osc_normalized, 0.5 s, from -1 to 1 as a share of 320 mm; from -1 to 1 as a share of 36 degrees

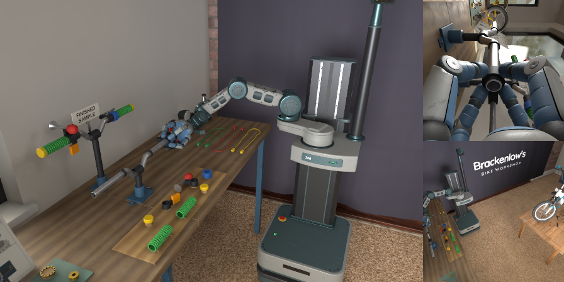R 496 -568 950, 100 -7 -1, -4 -70 71, 27, tips 0 -23 157, 23 0 157, 0 23 157, -23 0 157. Base. Camera 1632 201 1570, -81 -40 -42, -43 90 -2

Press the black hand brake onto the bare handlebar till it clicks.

[0.147, 0.007, 0.001, 0.002, 0.001, -0.156, 0.84, 0.000, 0.000, 0.000, 0.000, 0.000, 0.000, 0.000, 0.000, 0.000, 0.000, 0.000, 0.000, 0.000, 0.000, 0.000]
